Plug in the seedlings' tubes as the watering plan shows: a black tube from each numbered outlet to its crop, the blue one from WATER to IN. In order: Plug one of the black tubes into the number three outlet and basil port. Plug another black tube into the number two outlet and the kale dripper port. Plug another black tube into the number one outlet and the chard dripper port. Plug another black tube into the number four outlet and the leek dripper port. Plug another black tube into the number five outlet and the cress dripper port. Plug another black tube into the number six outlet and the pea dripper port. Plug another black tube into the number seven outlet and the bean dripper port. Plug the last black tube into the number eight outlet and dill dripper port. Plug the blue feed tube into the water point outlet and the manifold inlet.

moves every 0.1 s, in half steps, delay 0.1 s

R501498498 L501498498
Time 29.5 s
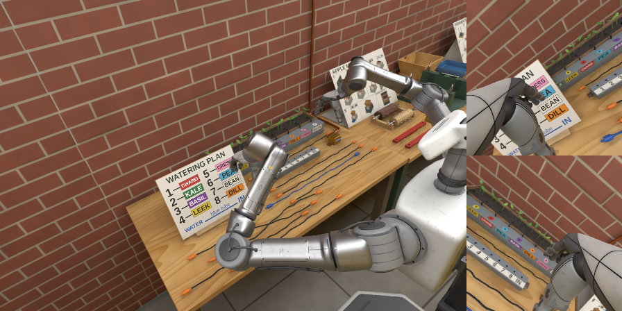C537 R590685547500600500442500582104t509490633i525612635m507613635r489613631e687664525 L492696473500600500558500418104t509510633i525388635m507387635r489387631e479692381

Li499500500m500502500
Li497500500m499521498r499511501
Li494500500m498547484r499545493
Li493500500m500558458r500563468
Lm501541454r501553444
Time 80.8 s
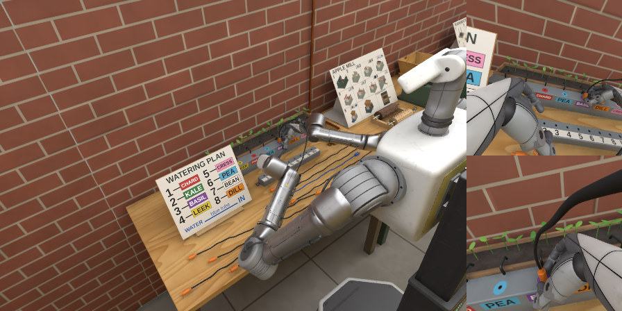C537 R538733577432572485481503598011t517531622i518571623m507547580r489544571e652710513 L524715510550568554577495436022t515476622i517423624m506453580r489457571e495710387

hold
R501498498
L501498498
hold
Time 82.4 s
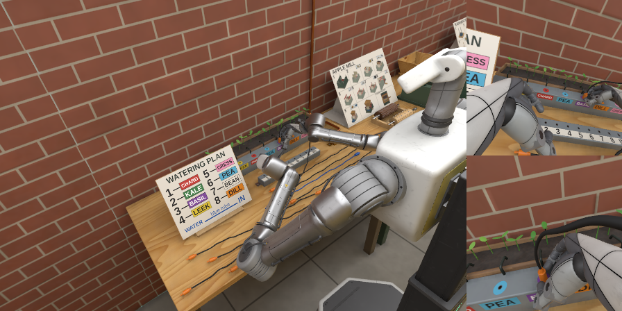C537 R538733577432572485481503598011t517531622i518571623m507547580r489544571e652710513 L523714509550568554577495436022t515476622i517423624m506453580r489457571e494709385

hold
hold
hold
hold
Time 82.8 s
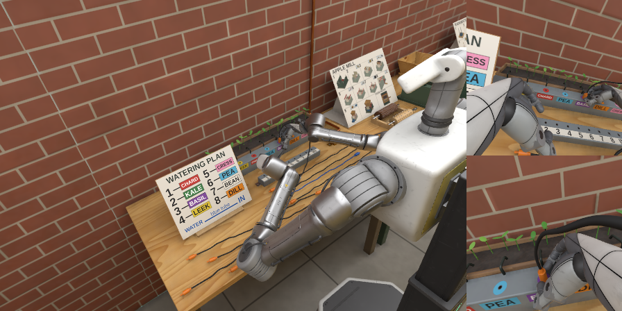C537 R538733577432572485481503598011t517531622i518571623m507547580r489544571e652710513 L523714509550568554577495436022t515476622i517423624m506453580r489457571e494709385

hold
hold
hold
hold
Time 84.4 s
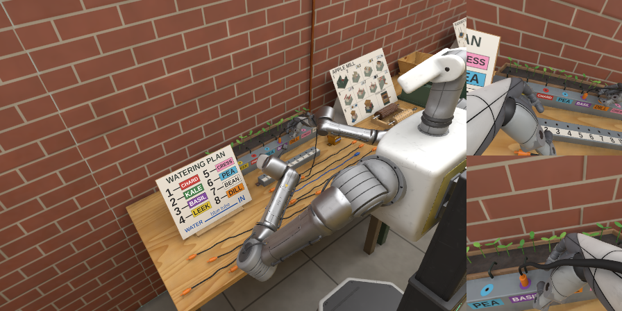C537 R551725580436576490479495598011t517531622i518571623m507547580r489544571e664708515 L523714509550568554577495436022t515476622i517423624m506453580r489457571e494709385

R513488500526492485500
R508494499528490483500
R505494496530490483500 L501498498
R505496496530492483500
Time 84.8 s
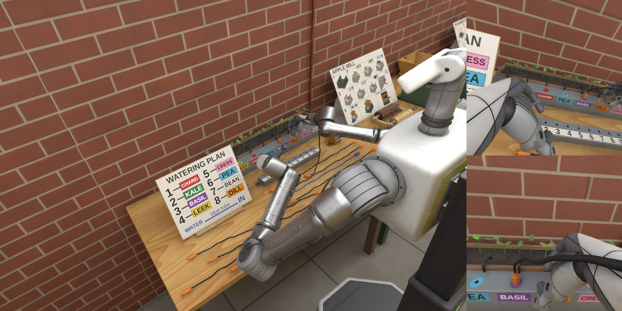C537 R553724581446584503472478593011t517531622i518571623m507547580r489544571e666706517 L523714509550568554577495436022t515476622i517423624m506453580r489457571e494709385

R505496496530492483500
R505498496530492483500
R505498496532492484500
R505498496532490484500
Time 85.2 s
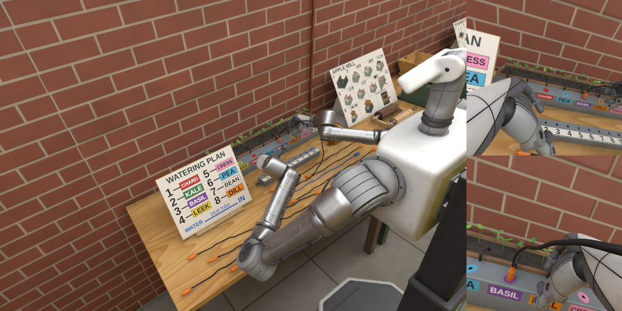C537 R554724581456588521463461584011t517531622i518571623m507547580r489544571e667706516 L523714509550568554577495436022t515476622i517423624m506453580r489457571e494709385

R505498496530490483500
R505498496530492483500
R505498496530492483500e504496501
R505498496530492483500
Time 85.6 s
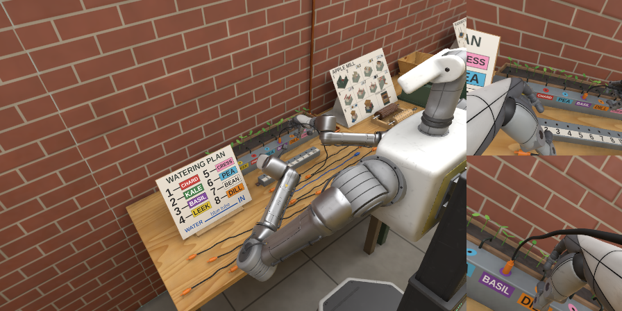C537 R556724581466586539452449571011t517531622i518571623m507547580r489544571e668706516 L523714509550568554577495436022t515476622i517423624m506453580r489457571e494709385

R505498496532492484500
R505500496530490483500
R505498496530490483500
R505498496532492484500
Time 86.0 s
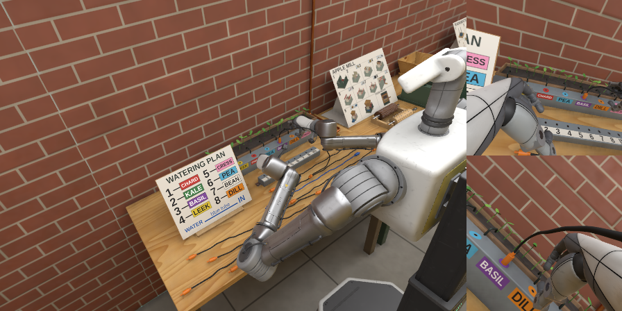C537 R557724582474579556440441554011t517531622i518571623m507547580r489544571e670706516 L523714509550568554577495436022t515476622i517423624m506453580r489457571e494709385

R507500498532492484500e506498502
R505498496530492483500
R507498498530492483500
R505500496530492483500
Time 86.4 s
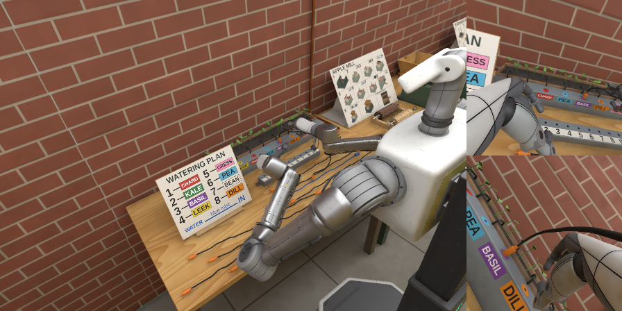C537 R558723582479568570431439539011t517531622i518571623m507547580r489544571e671706516 L523714509550568554577495436022t515476622i517423624m506453580r489457571e494709385

R505500496530490483500
R507498498530490483500
R507500498530492483500
R507500498530492483500
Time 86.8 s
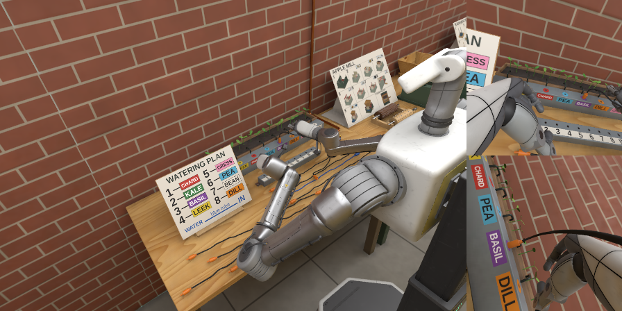C537 R559723582482553583421442520011t517531622i518571623m507547580r489544571e673706516 L523714509550568554577495436022t515476622i517423624m506453580r489457571e494709385

R506500499529492484500e507490508
R506498499529492484500
R506498499525492486500
R504498498520494490500
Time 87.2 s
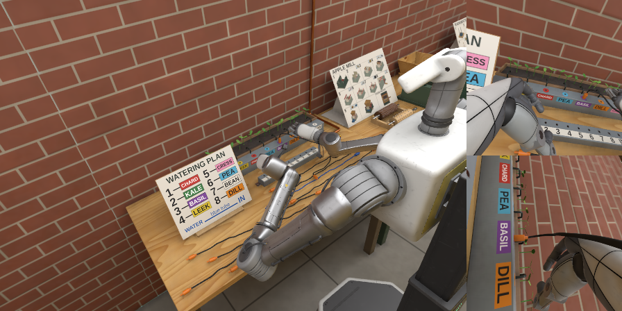C537 R560722582482534592413450502011t517531622i518571623m507547580r489544571e675704517 L523714509550568554577495436022t515476622i517423624m506453580r489457571e494709385

R504498498515496494500
R504498498511496496500
R502498497505498496500
R501498498
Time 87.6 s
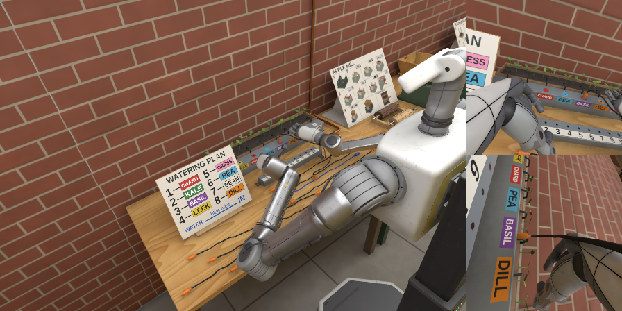C537 R561722583482527595411454496011t517531622i518571623m507547580r489544571e676703518 L523714509550568554577495436022t515476622i517423624m506453580r489457571e494709385

hold
hold
R501492498501500498500
R503486500502500497500
R505476504505500494500
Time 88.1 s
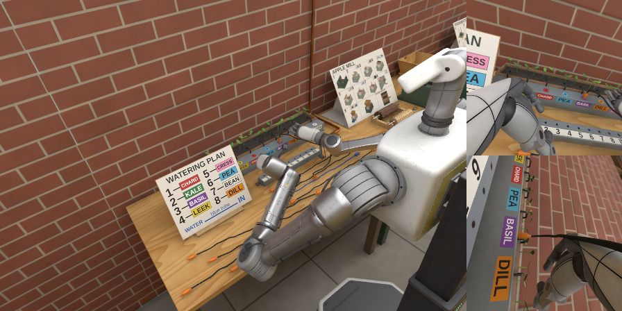C537 R561721583482527595411455496011t517531622i518571623m507547580r489544571e676703518 L523714509550568554577495436022t515476622i517423624m506453580r489457571e494709385

R507468508507500490500
R508458509510500487500e506472522
R510450510511500486500
R510446513510500483500
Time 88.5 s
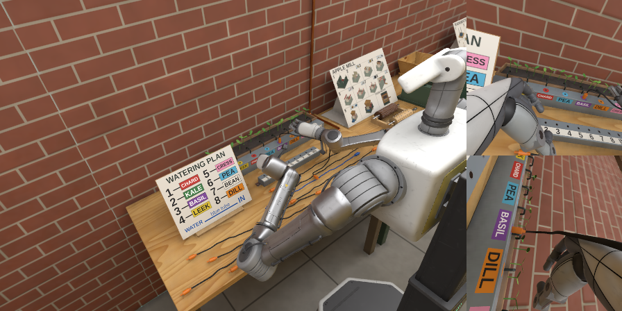C537 R562714585484523596407463493011t517531622i518571623m507547580r489544571e679697522 L523714509550568554577495436022t515476622i517423624m506453580r489457571e494709385

R509446514510500483500
R509444514510500483500
R510446513510500483500
R510446513512500484500e506450529
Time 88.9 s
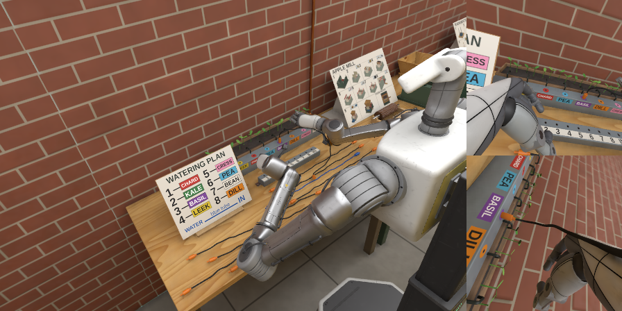C537 R564702588486517598403476491011t517531622i518571623m507547580r489544571e681688528 L523714509550568554577495436022t515476622i517423624m506453580r489457571e494709385

R510448513512500484500
R509454512508502486500
R506462509506500489500
R504472505506500492500
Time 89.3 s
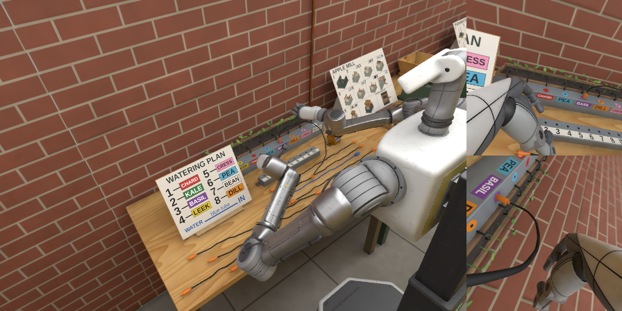C537 R566693591488512599401486490011t517531622i518571623m507547580r489544571e682681532 L523714509550568554577495436022t515476622i517423624m506453580r489457571e494709385

R503482502504500495500
R503490500
hold
hold
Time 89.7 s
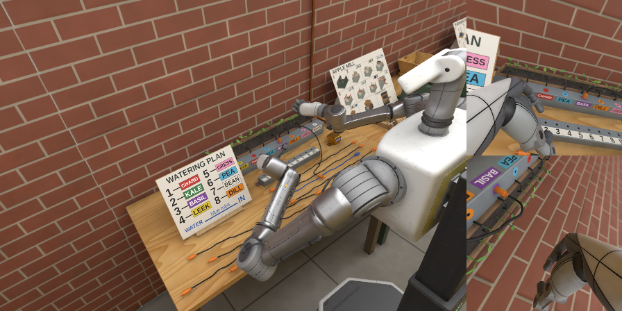C537 R566689592488510599401491489011t517531622i518571623m507547580r489544571e683677533 L523714509550568554577495436022t515476622i517423624m506453580r489457571e494709385

hold
L501488498500504500500t500498500i500502500
L501474498502510501500t501495500i501505500
L498454499500516503500t500494499i501506498m500500499
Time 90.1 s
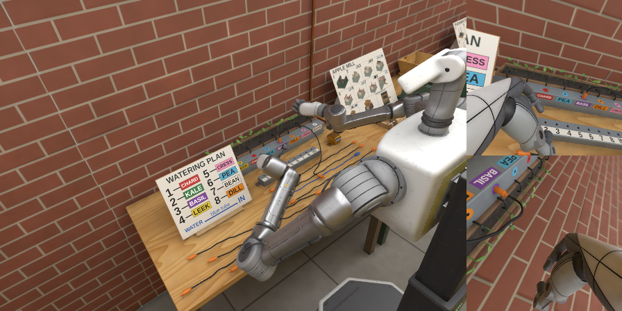C537 R566689592488510599401491489011t517531622i518571623m507547580r489544571e683677533 L524713509551568553575495434021t515475622i517424624m506453580r489457571e492707385

L498436499500522503500t500499500i500501500m501500500e445434514
L498416499500528503500t500499500i500501500
L498402499502534504500t500493498i501507498m500500498r500500498
L500394500502538504500t500499500i500501500m499500500r500500501
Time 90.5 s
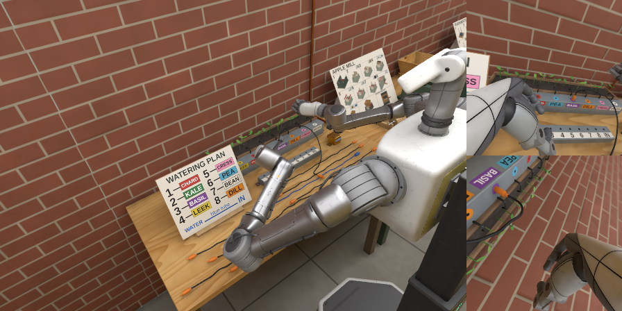C537 R566689592488510599401491489011t517531622i518571623m507547580r489544571e683677533 L523698509558569544563497422015t516472622i518427623m507453580r489457571e479691388

L500392500502540504500r500500501
L503400502502540504500
L508412503502538504500
L522438504500538503500
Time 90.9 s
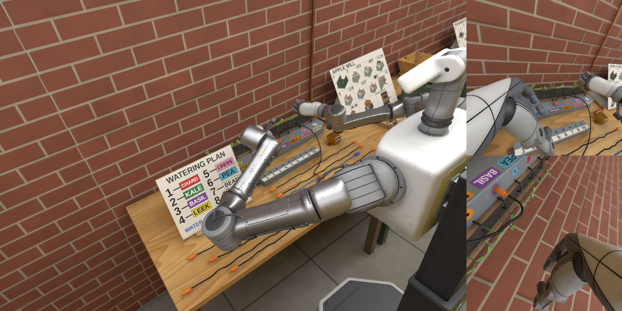C537 R566689592488510599401491489011t517531622i518571623m507547580r489544571e683677533 L524678509566571527538500408014t516471622i518428623m506453580r489457572e469669393

L537468508501538506500
L555504514502540504500
L566534515502538504500
L575552516502538504500
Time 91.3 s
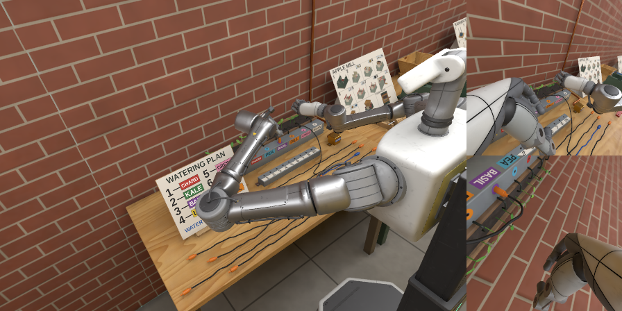C537 R566689592488510599401491489011t517531622i518571623m507547580r489544571e683677533 L533674511569572508510501401014t516471622i518428623m506453580r489457572e470665403

L580560517502538504500
L580566517501538506500
L576570515501536506500
L570572513502536504500
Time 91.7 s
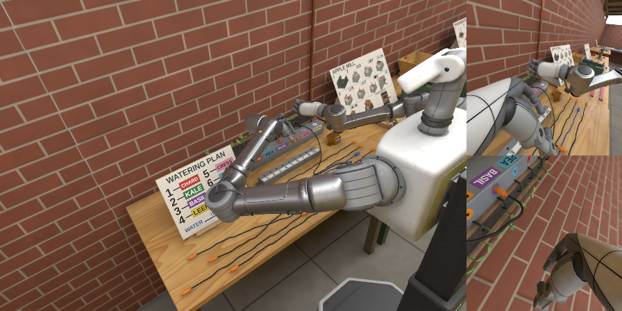C537 R566689592488510599401491489011t517531622i518571623m507547580r489544571e683677533 L550688514565575489482502402014t516471622i518428623m506453580r489457572e477672417

L565576514502536504500
L559580512502536504500
L554586511502538504500
L550588510502538507500
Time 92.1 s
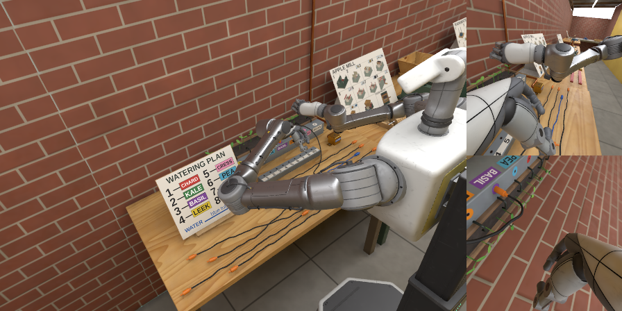C537 R566689592488510599401491489011t517531622i518571623m507547580r489544571e683677533 L562703516559576474458502409014t516471622i518428623m506453580r489457572e484678427

L550588510502536507500
L548586509502534504500
L544582508502532504500
L534568505502524504500
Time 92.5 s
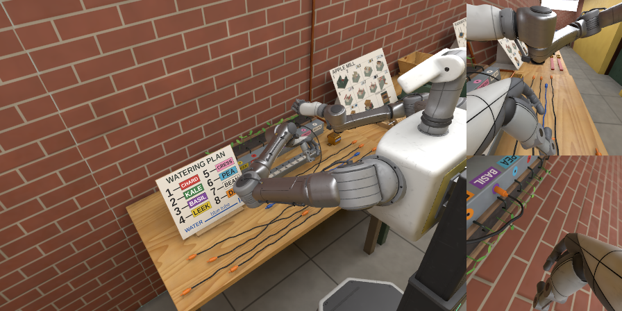C537 R567689592488510599401490489011t517531622i518571623m507547580r489544571e683677533 L573725518547578458433501426014t516471622i518428623m506453580r489457572e500686442

L525554504502518504500
L514538501503510502500
L507522498503504502500
L501510496
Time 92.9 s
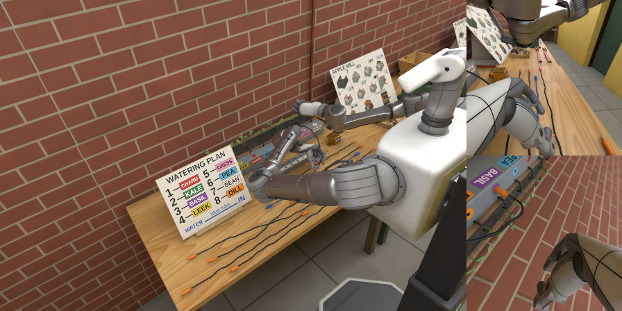C537 R567689592488510599401490489011t517531622i518571623m507547580r489544571e683677533 L578736519540579454424500435014t516471622i518428623m506453580r489457572e507689446

hold
R500498497 L500498497500500500500
hold
L500498497
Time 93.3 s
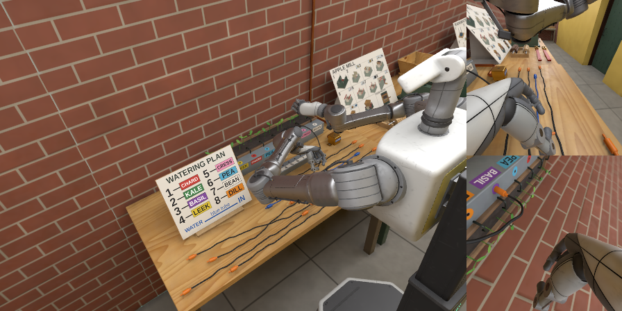C537 R567689592488510599401490489011t517531622i518571623m507547580r489544571e683677533 L578737519539580454424500435014t516471622i518428623m506453580r489457572e507689446

L498508499
L498518499501500498500
L498534496502500497500
L498546496505500496500e515518496
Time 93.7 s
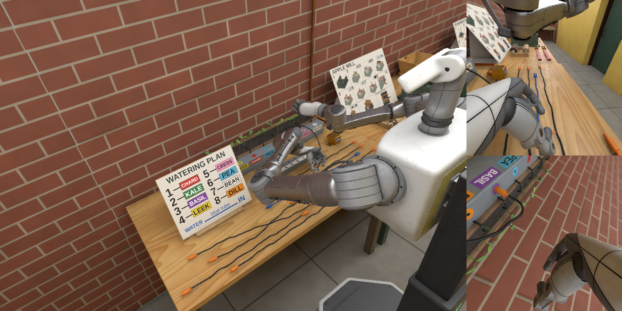C537 R567689592488510599401490489011t517531622i518571623m507547580r489544571e683677533 L578740519540579454424501435014t516471622i518428623m506453580r489457572e508691445

L500548497505500496500
L501540498
L500532497
L500522497
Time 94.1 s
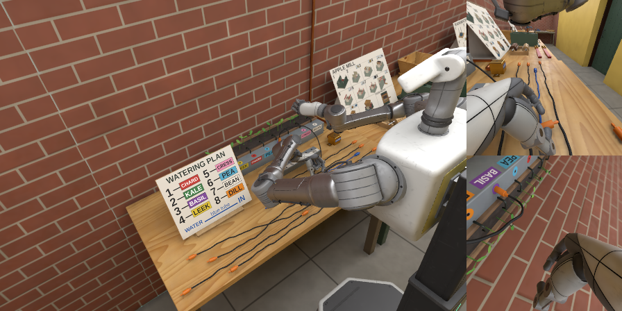C537 R567689592488510599401490489011t517531622i518571623m507547580r489544571e683677533 L578750519542580456424504435014t516471622i518428623m506453580r489457572e512695445

L500512497
L500504497
hold
L500502497t500500501i500501500
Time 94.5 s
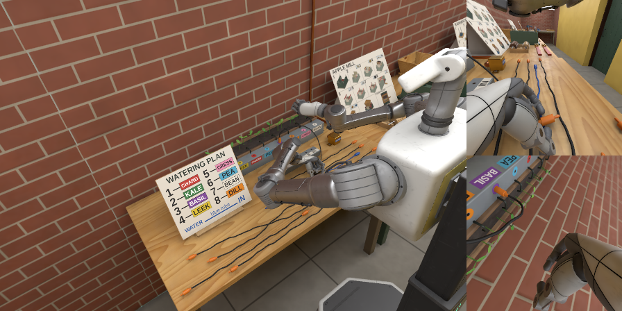C537 R567689592488510599401490489011t517531622i518571623m507547580r489544571e683677533 L578752519542580456424504435014t516471621i518428623m506453580r489457572e512696445

Lt500496501i500504501
hold
Lt500499501i500505500
Lt500501500i501506499
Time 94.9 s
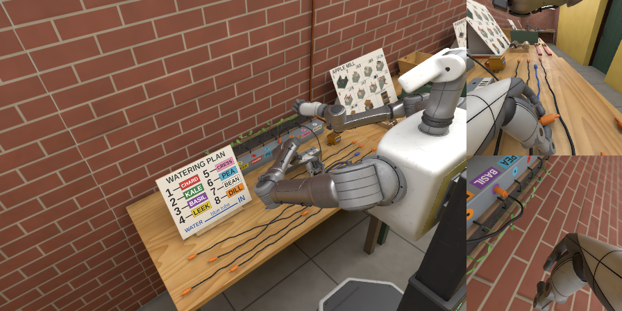C537 R566689592488510599401490489011t517531622i518571623m507547580r489544571e683677533 L578752519541580456424504435012t516470622i518430624m506454579r489457572e512695445

Li501506499
Li501506500
Li500505500
Li500505500
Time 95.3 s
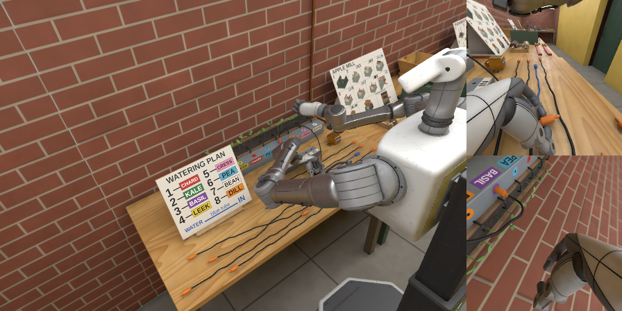C537 R567689592488510599401490489011t517531622i518571623m507547580r489544571e683677533 L578752519541580456424504435010t516471622i519436624m506454579r489457572e512696445

Lt500501501i501506500
Li501506500
Li501506499m500499501
Li500503499
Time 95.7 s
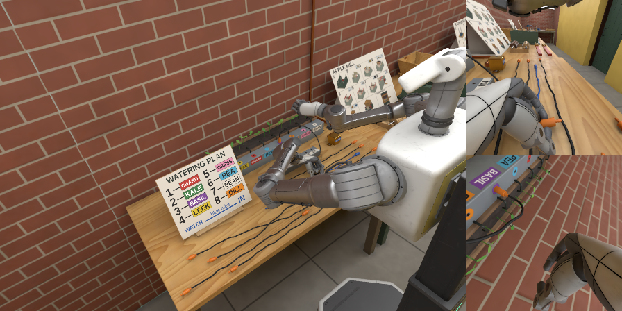C537 R567689592488510599401490489011t517531622i518571623m507547580r489544571e683677533 L578752519541580456424504435007t516471622i520442625m506454580r489457572e512696445

Lt500492499i501509495m500500499r500500498
Lt501483496i503516490m500500496r500500497
Lt502476492i505521485r500500497
Lt502476492m500500497r500500497
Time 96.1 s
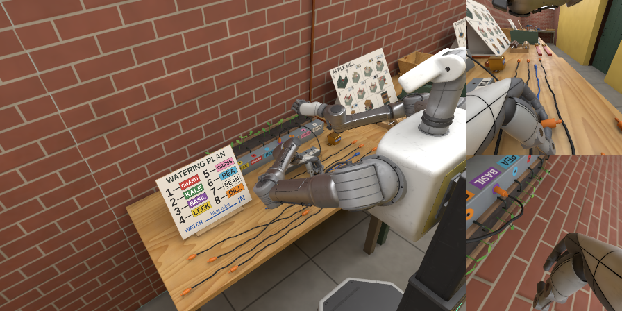C537 R567689592488510599401490489011t517531622i518571623m507547580r489544571e683677533 L578752519541580456424504435005t516470622i520445623m506453578r489457570e512696445

Lt502477492m500500497r500500497
Lt502477493m500500497r500500497
Lt502477493m500500497r500499497
Lt502477493m500500497r500499497
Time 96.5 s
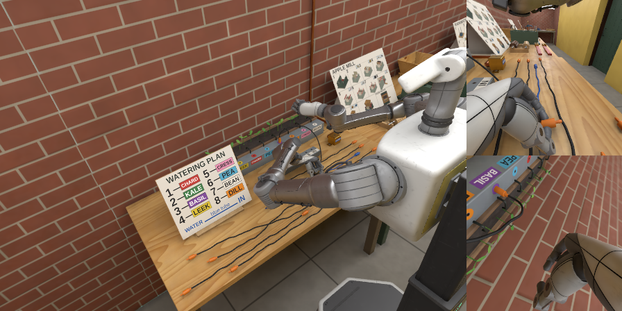C537 R566689592488510599401490489011t517531622i518571623m507547580r489544571e683677533 L578753519541580456424504435004t516470621i520446623m507453574r489457566e512696445

Lt502477493m500500497r500499497
L500498497t502477493m500500497r500499497
L498494499t502477493m500500497
L496486499t502477493m500499498r500499498
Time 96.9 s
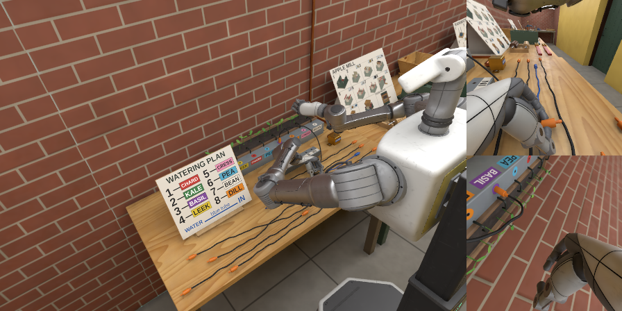C537 R567689592488510599401490489011t517531622i518571623m507547580r489544571e683677533 L578752519541580456424504435004t516470621i520446623m507453570r489455562e512696445

L491480498502498501500t502477492m500499498r500498499
L483476500504496505500t502477492m500499499
L474474498506496509500t502477492
L467470498505494514500t502477492
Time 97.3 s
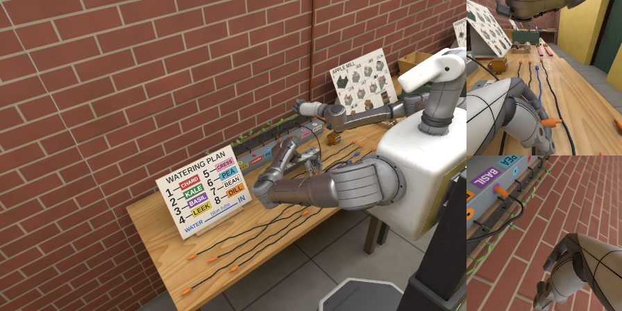C537 R567689592488510599401490489011t517531622i518571623m507547580r489544571e683677533 L575749520540582458425503434005t516469621i520445623m507452568r489453560e508693443

L461468498505492516500t502477492
L451464498508492519500t502477492
L444464498510490523500t502477492
L437464498511488528500t502477492e452458481
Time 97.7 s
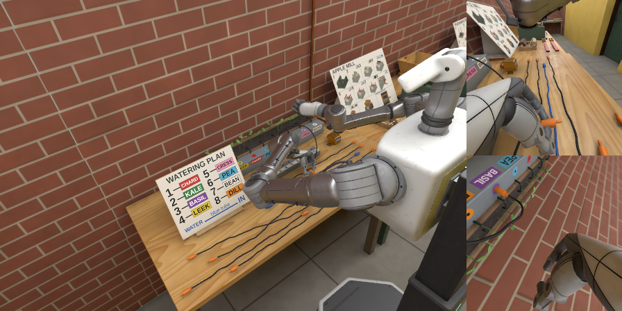C537 R567689592488510599401490489011t517531622i518571623m507547580r489544571e683677533 L565742520531588465429497429005t516469621i520445623m507452568r489453560e498687439

L431466496512488531500t502477492e453456480
L427468498512488531500t502477492e458460479
L427468498512486531500t502477492
L426468495513486532500t502477492
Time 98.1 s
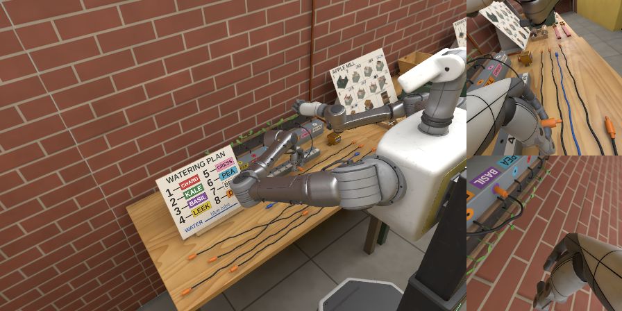C537 R567689592488510599401490489011t517531622i518571623m507547580r489544571e683677533 L549736521513596475438488422005t516469621i520445623m507452568r489453560e489679434

L428468496513486532500t502477493
L431472496513486532500t502477493
L436474499513486532500t502477492
L446478502513486532500t502477492
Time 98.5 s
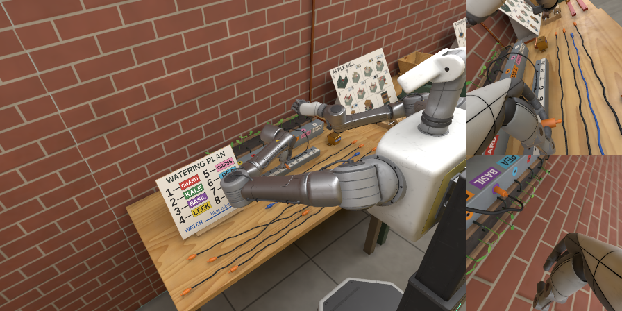C537 R566689592488510599401490489011t517531622i518571623m507547580r489544571e683677533 L533729521491599485451483415005t516469622i520445623m507452568r489453560e483673429

L456482505512488534500t502477492
L468488506512488534500t502477492
L477492510513486532500t502477492
L489498512513486532500t502477492
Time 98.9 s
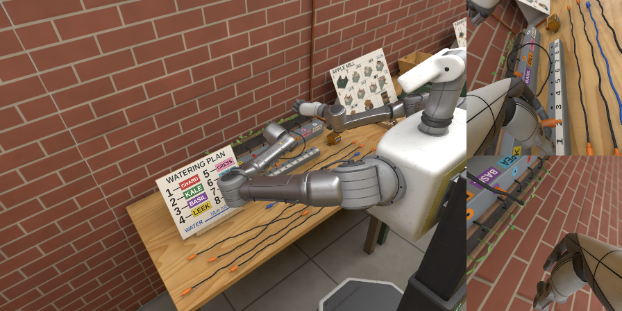C537 R566689592488510599401491489011t517531622i518571623m507547580r489544571e683677533 L524726523472596492462481409005t516469621i520445623m507452568r489453560e482672429

L499502514512486534500t502477492
L511506518514486535500t502477492
L519512522514486535500t502477492
L523516522512486534500t502477492
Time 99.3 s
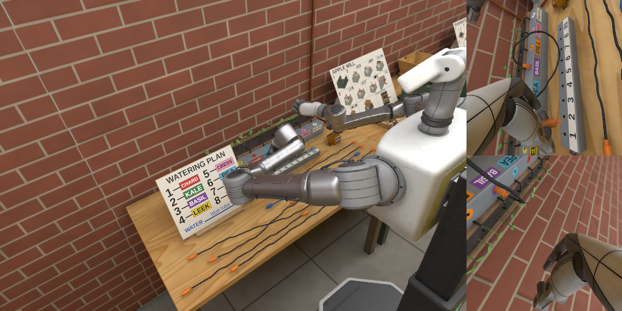C537 R566689592488510599401491489011t517531622i518571623m507547580r489544571e683677533 L522726526450587496477483404005t516469621i520445623m507452568r489453560e487675434

L524516521512486531500t502477492
L521518518511488528500t502477492
L518520516510490527500t502477492
L513520512509492524500t502477492
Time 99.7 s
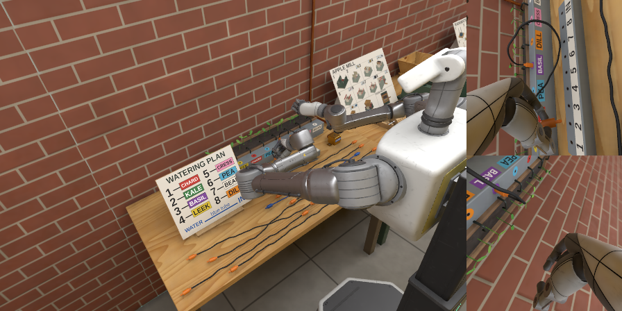C537 R567689592488510599401490489011t517531622i518571623m507547580r489544571e683677533 L525729531433574497491488401005t516469621i520445623m507452568r489453560e497681443

L510518510507494520500t502477492
L507516508506494515500t502477492e529506522
L505516506504496511500t502477492
L502512504504498508500t502477492
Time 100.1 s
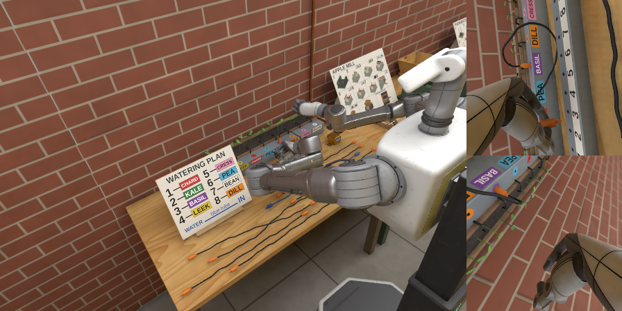C537 R567689592488510599401490489011t517531622i518571623m507547580r489544571e683677533 L527733534422563497498492400005t516469621i520445623m507452568r489453560e505684449

L498512499502498504500t502477492
L497508498t502477492
L497506498t502477492
Lt502477492
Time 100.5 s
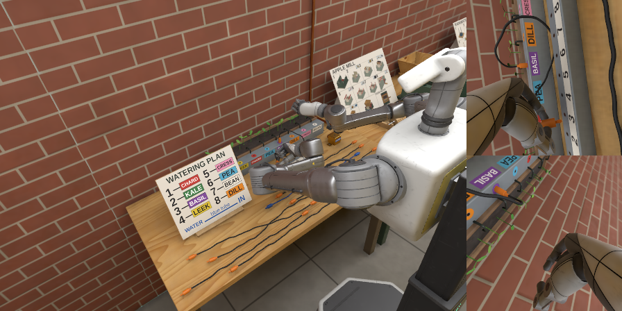C537 R567689592488510599401490489011t517531622i518571623m507547580r489544571e683677533 L527735535420560496500494400005t516469621i520445623m507452568r489453560e507685450

Lt502477492
Lt502477492
Lt502477492
Lt502477492
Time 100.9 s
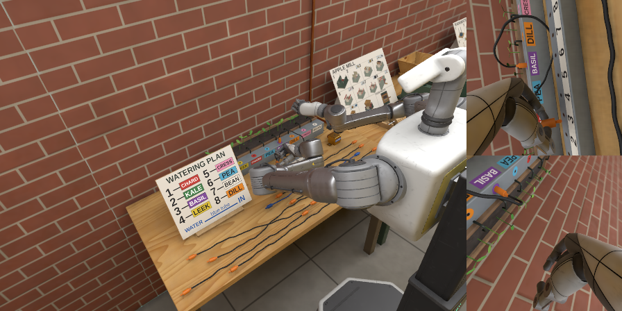C537 R567689592488510599401490489011t517531622i518571623m507547580r489544571e683677533 L527736535420560496500494400005t516469621i520445623m507452568r489453560e507685450

Lt502477492
Lt502477492
L498498496t502477492
Lt502477492
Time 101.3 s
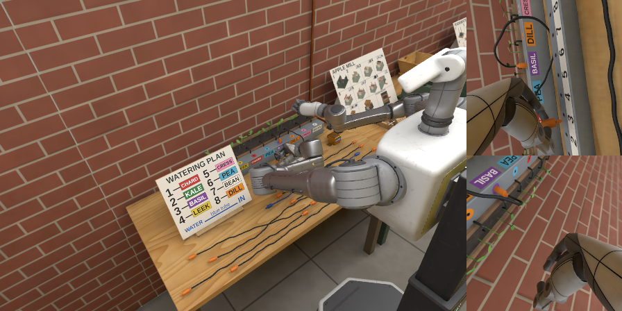C537 R567689592488510599401490489011t517531622i518571623m507547580r489544571e683677533 L527736535420560496500494400005t516469621i520445623m507452568r489453560e507685449

Lt502477492
Lt502477492
Lt502477492
L500498497504498501500t502477492
L497500500510494503500t502477492
L495504504518488506500t502477492
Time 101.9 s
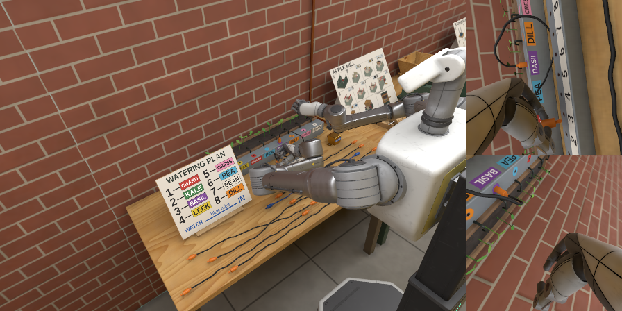C537 R567689592488510599401490489011t517531622i518571623m507547580r489544571e683677533 L527736535420560497500495400005t516469621i520445623m507452568r489453560e507685449

L492506507526482509500t502477492
L494508505524482508500t502477492
L494508501517488508500t502477492
L497508500509494504500t502477492
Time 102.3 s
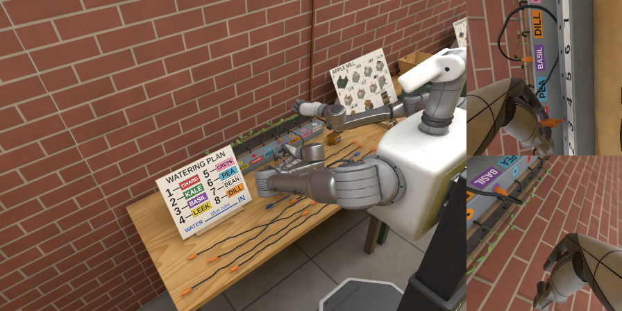C537 R567689592488510599401490489011t517531622i518571623m507547580r489544571e683677533 L525737537417556496513512402005t516469621i520445623m507452568r489453560e513690450

L498508499t502477492
L500506497t502477492
L500504497t502477492
L500502497t502477492
